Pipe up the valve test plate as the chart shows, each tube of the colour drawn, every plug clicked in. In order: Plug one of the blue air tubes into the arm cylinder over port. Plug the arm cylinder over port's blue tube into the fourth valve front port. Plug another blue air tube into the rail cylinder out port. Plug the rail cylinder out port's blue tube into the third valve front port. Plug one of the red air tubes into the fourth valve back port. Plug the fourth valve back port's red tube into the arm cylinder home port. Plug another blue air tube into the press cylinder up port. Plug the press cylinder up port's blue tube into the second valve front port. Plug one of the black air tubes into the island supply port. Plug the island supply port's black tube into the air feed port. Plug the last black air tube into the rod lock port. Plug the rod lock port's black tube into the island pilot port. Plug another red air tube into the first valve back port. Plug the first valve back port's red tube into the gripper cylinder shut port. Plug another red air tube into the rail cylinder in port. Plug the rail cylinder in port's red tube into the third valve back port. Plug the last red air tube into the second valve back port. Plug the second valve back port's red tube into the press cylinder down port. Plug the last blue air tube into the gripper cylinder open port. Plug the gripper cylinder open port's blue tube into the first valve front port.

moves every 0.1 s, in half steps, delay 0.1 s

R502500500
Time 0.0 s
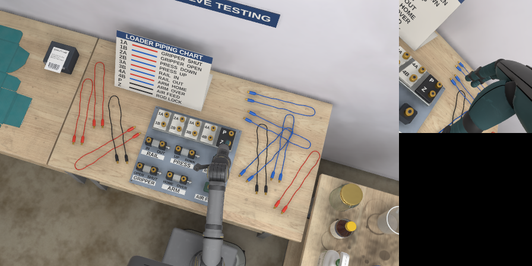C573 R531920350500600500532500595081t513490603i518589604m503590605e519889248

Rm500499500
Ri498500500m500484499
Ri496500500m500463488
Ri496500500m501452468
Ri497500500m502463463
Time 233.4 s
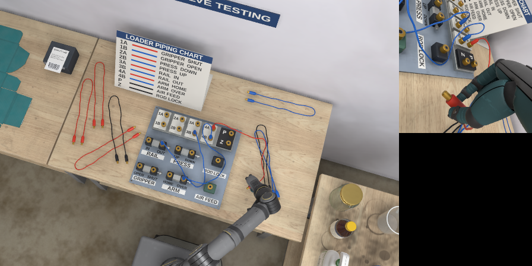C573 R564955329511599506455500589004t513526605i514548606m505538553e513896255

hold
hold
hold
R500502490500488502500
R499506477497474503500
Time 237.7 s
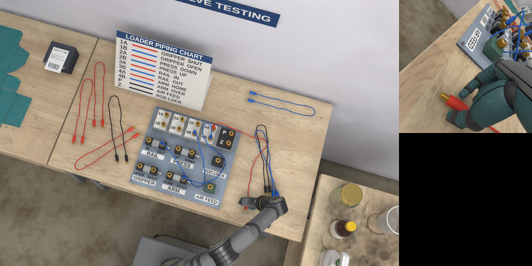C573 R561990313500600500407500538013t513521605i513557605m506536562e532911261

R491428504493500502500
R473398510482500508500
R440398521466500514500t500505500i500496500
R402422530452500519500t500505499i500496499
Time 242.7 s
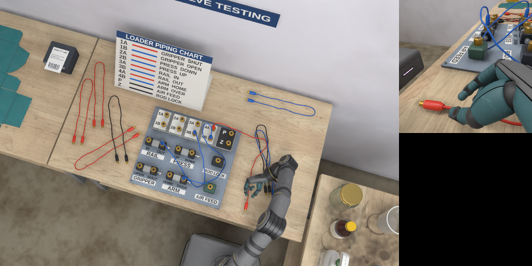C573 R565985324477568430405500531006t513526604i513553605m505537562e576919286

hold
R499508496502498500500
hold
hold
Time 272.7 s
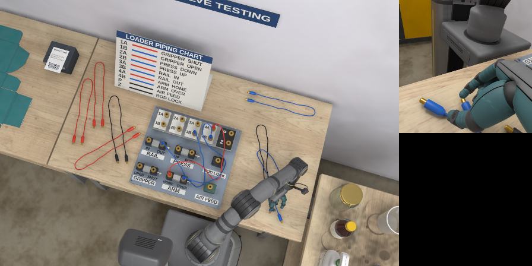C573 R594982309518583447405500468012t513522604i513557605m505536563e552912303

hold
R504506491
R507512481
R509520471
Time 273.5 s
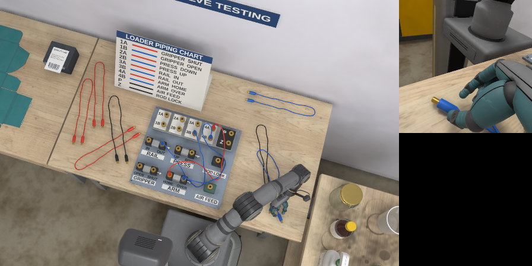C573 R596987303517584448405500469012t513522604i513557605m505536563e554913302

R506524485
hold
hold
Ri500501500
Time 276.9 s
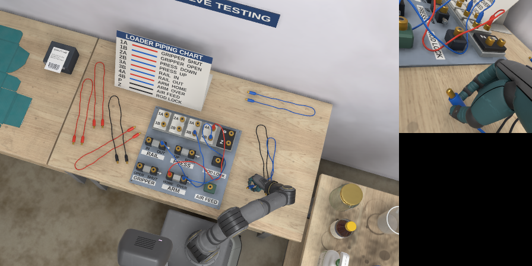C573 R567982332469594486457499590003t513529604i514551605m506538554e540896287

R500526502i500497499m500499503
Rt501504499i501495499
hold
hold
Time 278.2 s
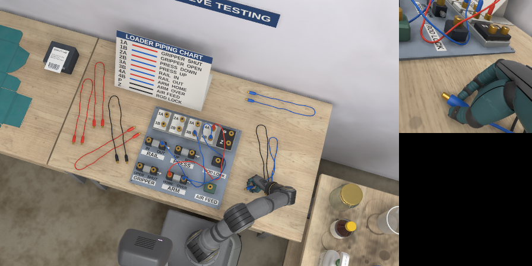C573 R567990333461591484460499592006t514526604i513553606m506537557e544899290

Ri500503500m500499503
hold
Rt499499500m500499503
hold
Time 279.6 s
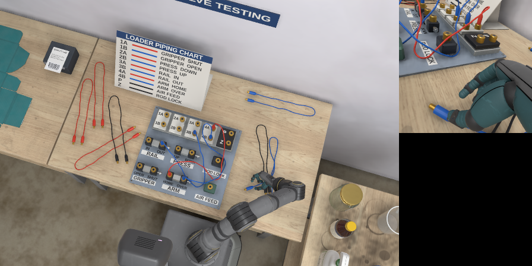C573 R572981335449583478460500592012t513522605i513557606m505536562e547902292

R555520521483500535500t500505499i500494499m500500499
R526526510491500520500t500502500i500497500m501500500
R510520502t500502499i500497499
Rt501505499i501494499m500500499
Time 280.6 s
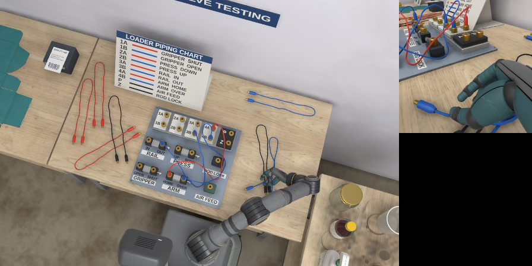C573 R580983338434569471460501592004t513527604i513551605m506536562e561918298

R465532483500510500500t500498501m500500501
R460540480500512500500
R467540484
R478532489500506500500
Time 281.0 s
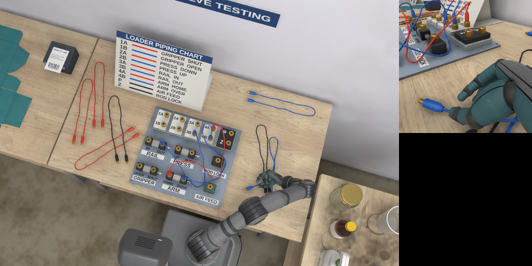C573 R576987336433569474465500594005t513526604i513552605m506536563e559915298

R489520495
hold
hold
Rt499503500i500498500
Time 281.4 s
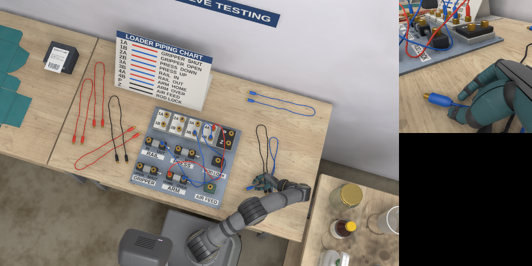C573 R573991335432569476467500594006t514526605i513552605m506536563e558914298

Rt499506500i500496500
hold
Rt498506499i500496500
Rt498506500i500495500
Ri500495500
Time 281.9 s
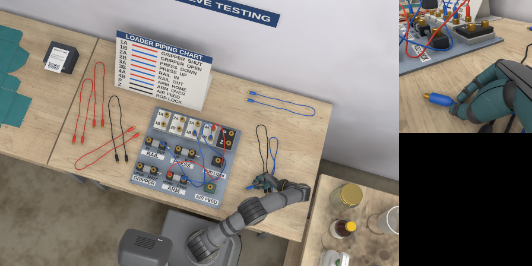C573 R573991335432569476467500594000t514531605i514550606m506536563e558914298

Rt498505500i500494500
Rt499507499i501493499
Rt499508499i501492498
R500506498500500500500i501491498
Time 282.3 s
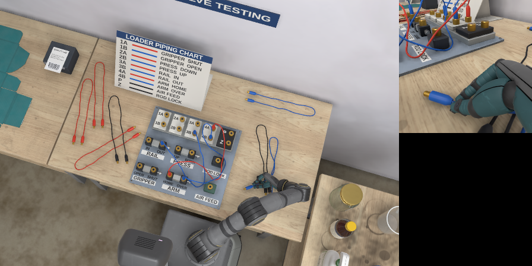C573 R573991335432569476467500594000t514534606i514547607m506536563e558914298

Rt499507497m500500499
Rt499513496i502485495m500500497
Rt500515495i503483494
R498504500t499515495m500500497
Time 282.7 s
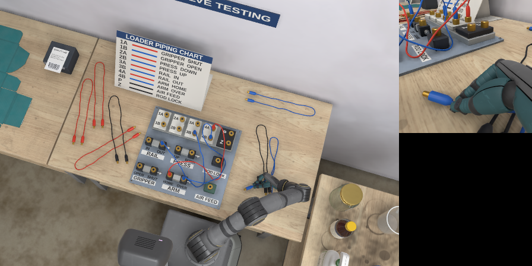C573 R573991335432569476467500594000t515535606i513547606m506536561e558914298

R498504500m500500497
hold
Rt495514496i497486495m500500497
Rt495511497i496489496
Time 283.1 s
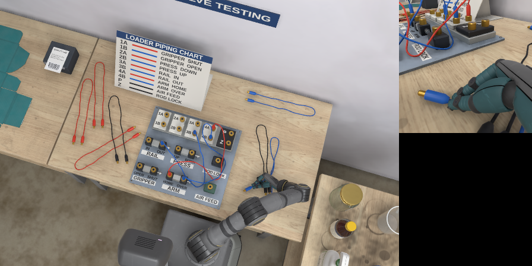C573 R573992335432569476467500594000t519535606i519546606m506536558e558914298

Rt495509497i496490497m500500498
Rt497510497i499488496
Rt498511497i501487496
Rt499512496i502486495m500501499
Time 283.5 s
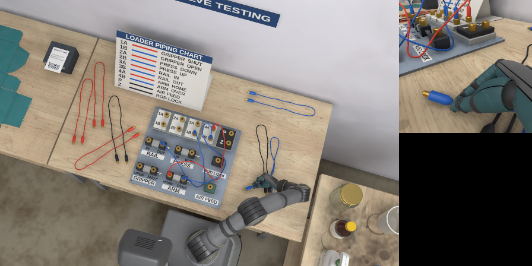C573 R572991335432569476467500594000t515535606i514547606m506537556e558914298

Rt499513496i502485495
Rt499514495i502484494m500501498
Ri503483494
hold
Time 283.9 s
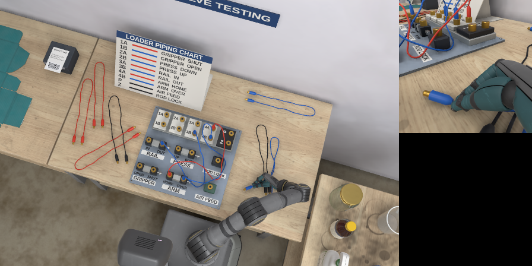C573 R572991335432569476467500594000t514536606i513547607m506538555e558914297

Rm500500499
hold
R500502500
Rt499513496i502484495
Rt499506498i501491497m500499503
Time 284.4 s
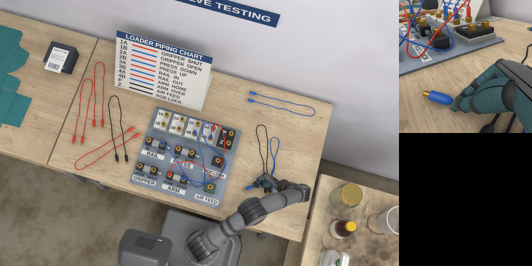C573 R573991335432569476467500594000t515536606i514547607m506538553e558914298

R502502500t498496499i500501499m500498506
Rt498491499i499506499m500499506
Rt498490498i499507498m500500505
Rt498491498i500508497m500501505
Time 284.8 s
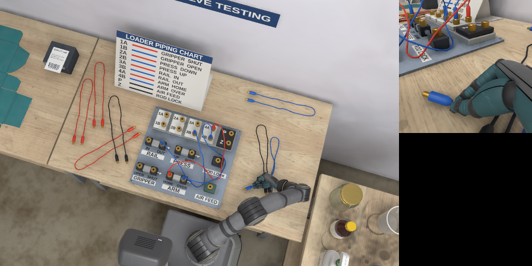C573 R573991335432569476467500594000t514532605i513547606m506536558e558914298

R500502500t498493499i499507498m500500502
Rt498494499i500503500m500500502
Ri500500502
Rt498496500
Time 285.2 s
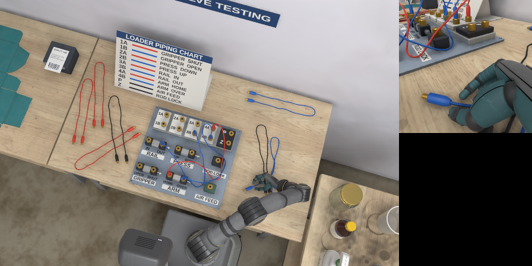C573 R573991335432569476467500594008t514525603i513554604m506537562e558914298

Rt499499501i500502501
Rt500506500i500498499m500500499
Rt501511499i501494498m500500497
hold
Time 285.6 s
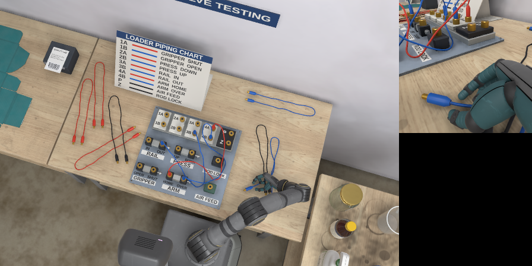C573 R573991335432569476467500594009t513524603i513554605m506537562e558914297

Rt500507499m500500497
Rt500505499i500497499m500500497
Rt500502500i500499500
Rt499499501i499502501m500500497
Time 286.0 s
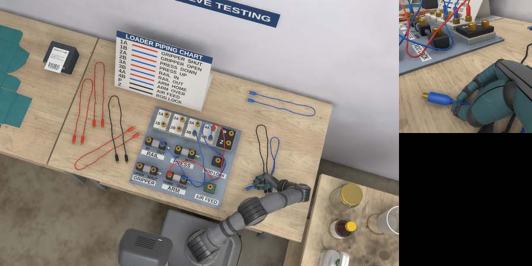C573 R573991335432569476467500594000t514533602i514548603m506537558e558914298

Rt499498501
hold
Rt500499500
Rt499496501i499503501m500500502
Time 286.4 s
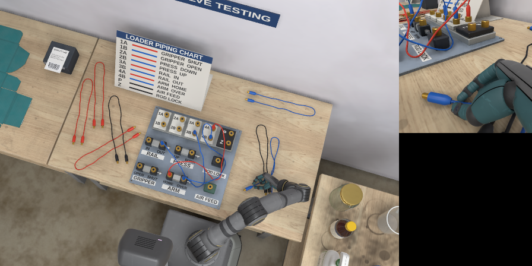C573 R573991335432569476467500594000t514533603i513549604m506537556e558914298

Rm500500503
Rt499497501m500500504
hold
hold
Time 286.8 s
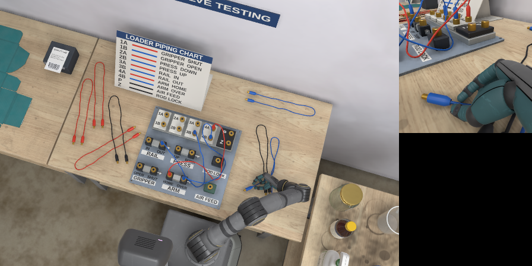C573 R573991335432569476467500594000t513531604i513550605m506537558e558914298

R496504501m499500501
R494504501t500496500
hold
R494504501
Rt499499500i500501500m500500501
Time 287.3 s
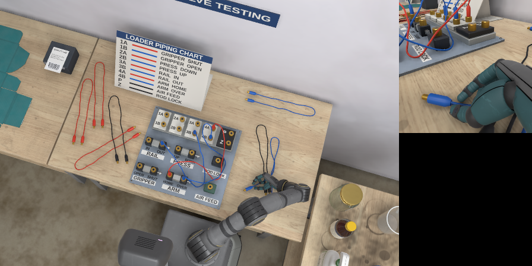C573 R572991335432569477467500594002t514529604i513550605m505537560e558913297

Rt499502500i500499500
Rt500508499i501496499m500500498
Rt500510498i501494498
Ri501494498
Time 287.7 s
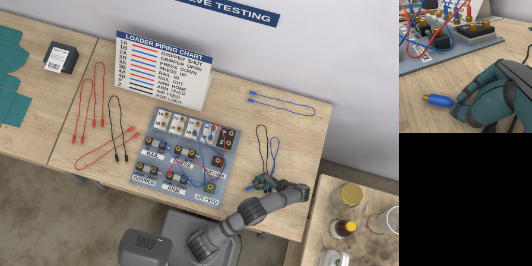C573 R572991335432569476467500594001t514529603i514549605m505536561e558913297

Rm500500497
hold
hold
R500478500t499505499m500500498
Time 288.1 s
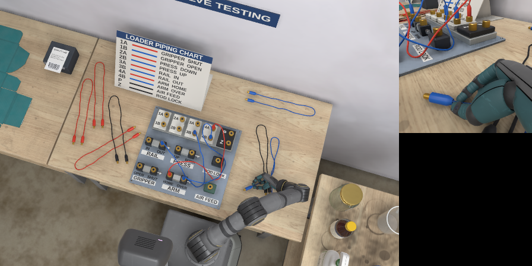C573 R572991335432569476467500594000t514533603i514547604m505537557e558913298

R500452500m500500498
R500418500t499504499i500497499m500500498
R500392500500502502500t499501500i500499500m500501498
R500372500500508502500t499500500m500501500
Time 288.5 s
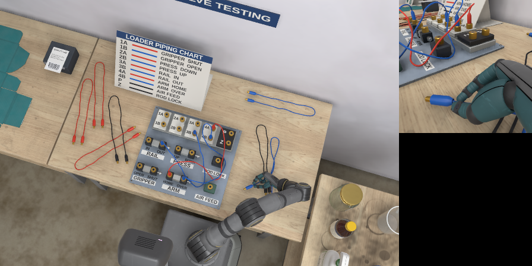C573 R572983335432569476467500594000t514534603i514548604m505537555e556911296

R500358500499514504500m500500501
R500352498499524506500t499501500i500499500m500500502
R500350498498532508500t499502499i500498499
R503350497499540512500t499504499i500497499
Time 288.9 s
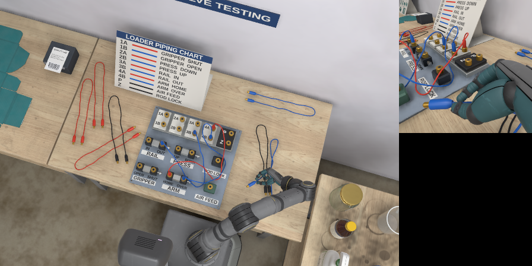C573 R572961335429568482475500597000t514533604i514548605m505537555e549902291

R503350495498548516500t500505499i501496499m500500499
R503352495499552522500t500505499i501495499
R503352495500554527500t500506498i501494498m500500498
R507354496503552532500t500507498i501493498
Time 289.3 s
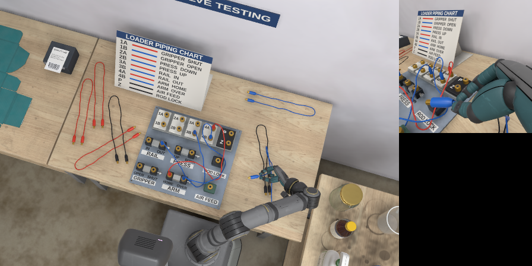C573 R572937335421561501502500600000t514534604i514548605m505537555e540895283

R511354496506552534500
R517356498510548537500m500501499
R522356501513546540500i501492497
R528358503516542543500t500508497
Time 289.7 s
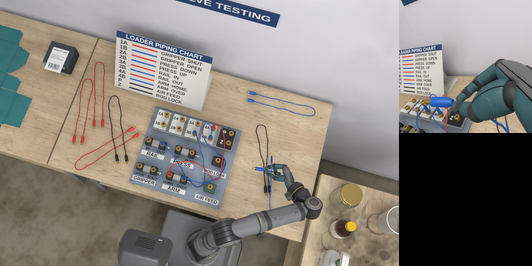C573 R574913335415546526530500596000t514534604i514548605m505538553e532891277

R536360504520540544500
R541364508524538547500
R544364513526534547500
R545366519530530548500
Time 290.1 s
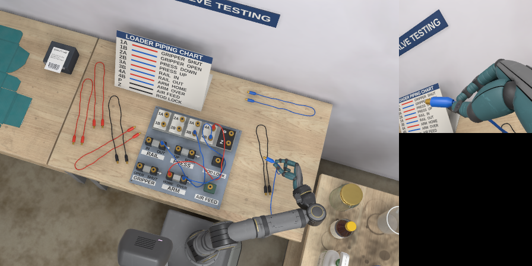C573 R579890336415521549550500587000t513535604i513548605m505538553e530891275

R545368525533528549500
R546370532539526551500
R546372538541524551500
R543372543545520552500
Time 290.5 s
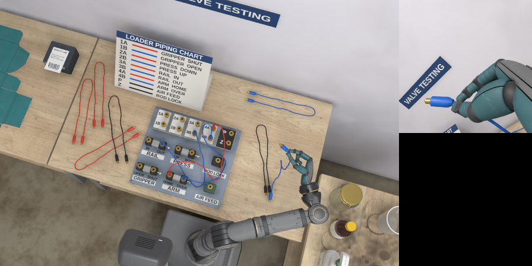C573 R586867341422489562563500578000t513535604i513548605m505538553e531891275

R540372547545518552500
R535370550547516552500
R529370550548514550500
R516368543546510548500
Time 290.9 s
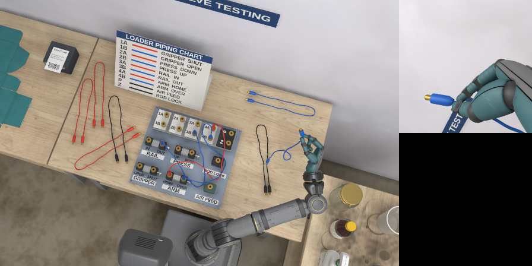C573 R593845347436454562570500572000t514535604i513548605m505538553e532891277

R502368533540508540500
R493370521528506529500
R489378510
R491398502
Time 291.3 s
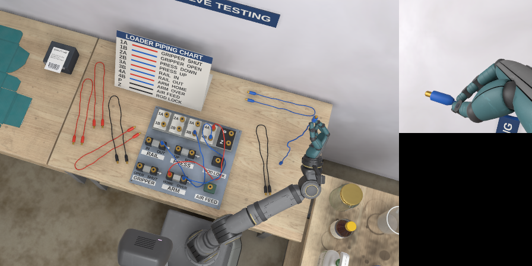C573 R594823352451430552572500569000t513535604i513548605m505538553e533892280

R496422501
R498452500502500500500
hold
R501492502
